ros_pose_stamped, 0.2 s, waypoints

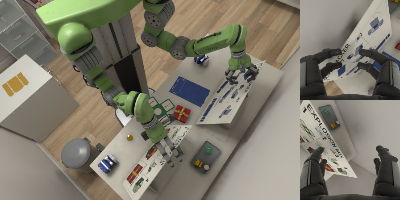R 571 -139 368, 57 6 -82, 81 -17 56, 126, tips 18 -74 147, 18 74 147, -18 74 147, -18 -74 147. L 520 357 311, 47 4 -88, -55 -76 -33, 37, tips 18 27 130, 18 -26 131, -18 -26 131, -18 26 131. Base. Camera 715 -243 1183, -40 19 -90, 59 81 -9
right_pose: {position: {x: 0.5707, y: -0.1392, z: 0.3683}, orientation: {x: 0.722, y: 0.622, z: 0.250, w: 0.172}}
right_gripper: {position: 0.1261}
right_thumb: {thumb_x: 0.0184, thumb_y: -0.0739, thumb_z: 0.1467}
right_index: {index_x: 0.0184, index_y: 0.0737, index_z: 0.1467}
right_middle: {middle_x: -0.0184, middle_y: 0.0737, middle_z: 0.1467}
right_ring: {ring_x: -0.0184, ring_y: -0.0737, ring_z: 0.1467}
left_pose: {position: {x: 0.5196, y: 0.3571, z: 0.3113}, orientation: {x: -0.913, y: 0.328, z: -0.220, w: 0.102}}
left_gripper: {position: 0.0373}
left_thumb: {thumb_x: 0.0184, thumb_y: 0.0268, thumb_z: 0.1303}
left_index: {index_x: 0.0184, index_y: -0.0264, index_z: 0.1308}
left_middle: {middle_x: -0.0184, middle_y: -0.0264, middle_z: 0.1308}
left_ring: {ring_x: -0.0184, ring_y: 0.0264, ring_z: 0.1308}
base: {forward: 0.0000, left: 0.0000, turn_left: 0.000}

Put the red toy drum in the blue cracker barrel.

right_pose: {position: {x: 0.5705, y: -0.1391, z: 0.3685}, orientation: {x: 0.722, y: 0.622, z: 0.250, w: 0.171}}
right_index: {index_x: 0.0184, index_y: 0.0736, index_z: 0.1467}
right_middle: {middle_x: -0.0184, middle_y: 0.0736, middle_z: 0.1467}
right_ring: {ring_x: -0.0184, ring_y: -0.0736, ring_z: 0.1467}
left_pose: {position: {x: 0.5489, y: 0.3081, z: 0.3123}, orientation: {x: -0.916, y: 0.329, z: -0.217, w: 0.080}}
left_gripper: {position: 0.0374}
left_thumb: {thumb_x: 0.0184, thumb_y: 0.0267, thumb_z: 0.1302}
left_index: {index_x: 0.0184, index_y: -0.0267, index_z: 0.1309}
left_middle: {middle_x: -0.0184, middle_y: -0.0267, middle_z: 0.1309}
left_ring: {ring_x: -0.0184, ring_y: 0.0267, ring_z: 0.1309}
base: {forward: 0.0001, left: 0.0001, turn_left: 0.000}
